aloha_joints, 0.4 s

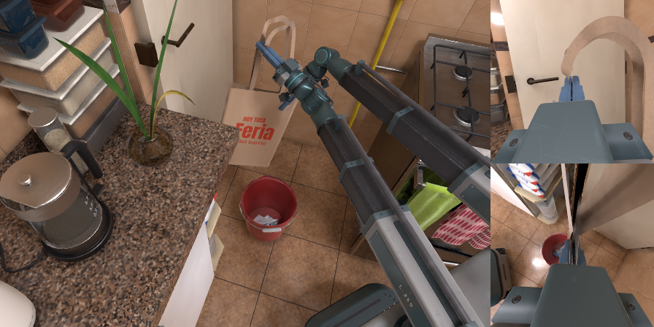R joints -5 201 192 31 -78 -70, 881 22 831, 17 52 -84, 95 -32 0, 2. L joints -11 123 123 -125 -33 120, 903 115 1104, 91 28 31, 29 -96 -1, 1. Torso joints 542. Camera 143 570 1717, 52 -28 -81, -46 -89 2
[-0.188, 0.123, 0.123, -2.185, -0.571, 2.095, 0.01, -0.086, 0.201, 0.192, 0.541, -1.354, -1.224, 0.03, 0.542]

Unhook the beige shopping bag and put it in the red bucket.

[-0.195, 0.116, 0.116, -1.959, -0.495, 1.900, 0.00, -0.084, 0.204, 0.195, 0.538, -1.401, -1.301, 0.00, 0.543]
